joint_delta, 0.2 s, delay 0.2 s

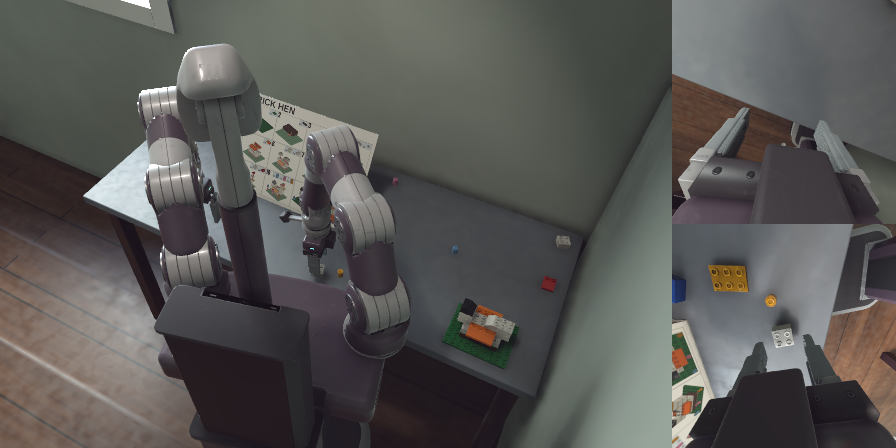R joints -35 28 35 99 0 17 127, 344 11 58, 0 0 -100, -100 2 0, 53. L joints 27 29 25 100 0 25 -27, 393 360 99, 0 0 -100, 0 -100 0, 94. Torso joints 670. Base. Camera -538 -251 1252, 64 15 -75, 24 -97 0

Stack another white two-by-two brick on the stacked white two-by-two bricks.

R498540508472499480493500 B500500500
